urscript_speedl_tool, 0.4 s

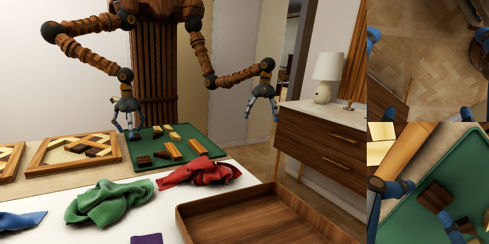R -286 398 1052, 0 100 0, 95 0 30, 64, tips 0 -42 179, 146 0 157, 0 42 179, -143 0 160. L 464 349 1192, 0 100 0, -90 0 -43, 195, tips 0 110 179, 110 0 179, 0 -110 179, -110 0 179. Base. Camera 466, 0 32 95, 100 -1 0

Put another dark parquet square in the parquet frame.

speedl(in_tool([-0.002, 0.055, 0.026, 0.00, -0.02, -0.11]), a=5) # right
rq_move(171) # right
set_thumb([0.000, 0.000, 0.000]) # right
set_index([0.000, 0.000, 0.000]) # right
set_middle([0.000, 0.000, 0.000]) # right
set_ring([0.000, 0.000, 0.000]) # right
speedl(in_tool([0.000, 0.000, 0.000, 0.00, 0.00, 0.00]), a=5) # left
rq_move(0) # left
set_thumb([0.000, 0.000, 0.000]) # left
set_index([0.000, 0.000, 0.000]) # left
set_middle([0.000, 0.000, 0.000]) # left
set_ring([0.000, 0.000, 0.000]) # left
set_base([0.000, 0.000, 0.000])
